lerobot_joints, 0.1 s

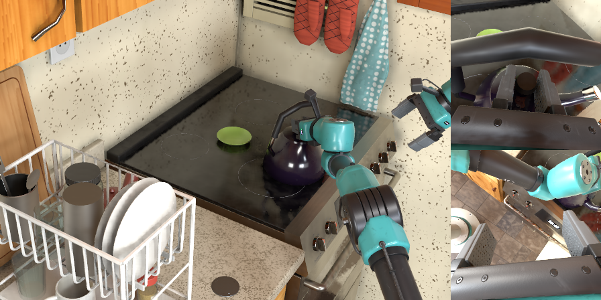R joints -9 -1 108 4 43 112, 518 -273 322, 50 41 -76, 84 -43 32, 94. L joints -34 74 50 -106 23 -82, 865 -301 158, 89 -27 -36, -29 -96 0, 28. Camera -159 981 1092, 61 -58 -54, -66 -75 6
{"right_j1.pos": -9.3, "right_j2.pos": -1.0, "right_j3.pos": 107.6, "right_j4.pos": 3.7, "right_j5.pos": 42.6, "right_j6.pos": 112.5, "right_grip.pos": 100, "left_j1.pos": -33.8, "left_j2.pos": 74.4, "left_j3.pos": 50.1, "left_j4.pos": -105.8, "left_j5.pos": 23.5, "left_j6.pos": -82.5, "left_grip.pos": 30}

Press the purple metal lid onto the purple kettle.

{"right_j1.pos": -9.3, "right_j2.pos": -0.9, "right_j3.pos": 107.5, "right_j4.pos": 3.7, "right_j5.pos": 42.6, "right_j6.pos": 112.4, "right_grip.pos": 100, "left_j1.pos": -33.7, "left_j2.pos": 74.8, "left_j3.pos": 50.2, "left_j4.pos": -104.9, "left_j5.pos": 23.4, "left_j6.pos": -83.1, "left_grip.pos": 0}
